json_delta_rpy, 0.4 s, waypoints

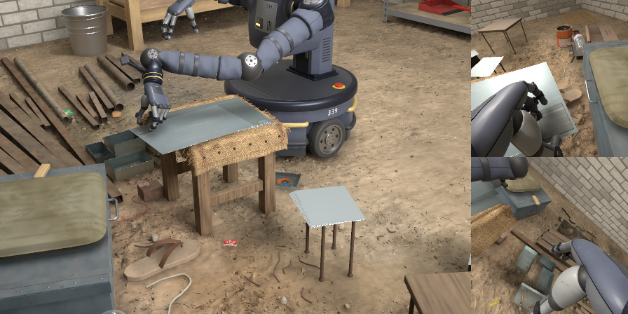R 420 -101 496, 0 0 -100, 100 0 0, 96, tips 15 -12 123, 21 106 124, 4 106 125, -13 107 122, -28 104 102. L 751 221 333, 45 1 -89, 3 -100 0, 38, tips 15 -11 113, 15 -83 114, 6 -44 74, -10 -40 66, -22 -39 60. Camera 1438 1768 1061, -49 -75 -45, -83 56 -3

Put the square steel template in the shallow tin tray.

{"right": {"position": {"x": 0.0, "y": 0.2, "z": 0.7}}, "left": {"position": {"x": 1.7, "y": 0.1, "z": -9.0}, "grip": 0.36, "thumb": {"thumb_x": 0.0, "thumb_y": -3.0, "thumb_z": -1.5}, "index": {"index_x": 0.0, "index_y": 3.0, "index_z": -1.6}, "middle": {"middle_x": 0.0, "middle_y": 0.2, "middle_z": -0.3}, "ring": {"ring_x": -0.2, "ring_y": -0.2, "ring_z": -0.3}, "little": {"little_x": 0.7, "little_y": 0.1, "little_z": -0.3}}}
